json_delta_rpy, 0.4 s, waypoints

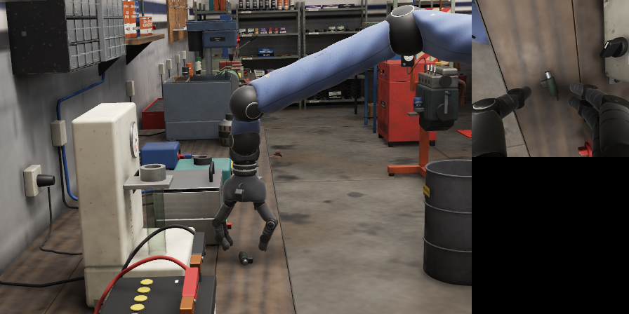R 894 -10 54, 1 3 -100, 86 51 2, 70, tips 0 -47 176, 15 46 178, -15 46 178. Camera -262 1122 614, 71 -68 -20, -70 -72 -3

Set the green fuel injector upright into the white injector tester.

{"arm": {"position": {"x": -13.3, "y": 8.6, "z": 1.6}, "rotation": {"roll": -1.7, "pitch": -0.1, "yaw": 27.7}, "thumb": {"thumb_x": 0.0, "thumb_y": 0.0, "thumb_z": -0.1}, "index": {"index_x": 0.0, "index_y": 0.0, "index_z": 0.8}, "middle": {"middle_x": 0.0, "middle_y": 1.0, "middle_z": 0.0}}}
